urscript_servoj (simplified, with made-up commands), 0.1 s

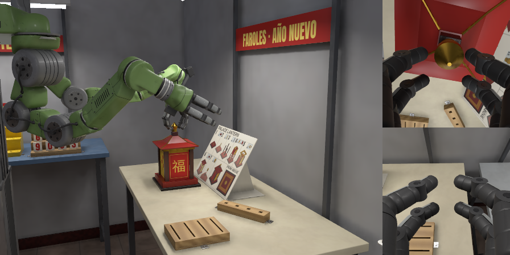R joints 45 -27 93 63 68 -97 86, 547 -448 435, 87 0 -50, 0 -100 0, 18, tips 18 -17 147, 18 17 146, -18 17 146, -18 -17 147. L joints 5 41 37 35 61 -150 -116, 657 252 291, -1 1 -100, 99 14 -1, 41, tips 18 29 147, 18 -29 147, -18 -29 146, -18 28 146. Torso joints 796. Base. Camera 136 -1402 576, 34 93 -17, 94 -34 -2
right: servoj([0.7926, -0.4742, 1.6293, 1.0994, 1.1925, -1.6957, 1.4923])
right: rq_move(220)
right: set_thumb([0.018, -0.017, 0.147])
right: set_index([0.018, 0.017, 0.146])
right: set_middle([-0.018, 0.017, 0.146])
right: set_ring([-0.018, -0.017, 0.147])
left: servoj([0.0938, 0.7203, 0.6493, 0.6058, 1.0673, -2.6111, -2.0253])
left: rq_move(171)
left: set_thumb([0.018, 0.029, 0.147])
left: set_index([0.018, -0.029, 0.147])
left: set_middle([-0.018, -0.029, 0.146])
left: set_ring([-0.018, 0.028, 0.146])
set_torso([0.796])
set_base([0.000, 0.000, 0.0000])

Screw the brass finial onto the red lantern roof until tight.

right: rq_move(219)
left: servoj([0.0940, 0.7477, 0.6773, 0.5114, 0.9868, -2.5165, -1.6923])
left: rq_move(172)
left: set_ring([-0.018, 0.029, 0.147])
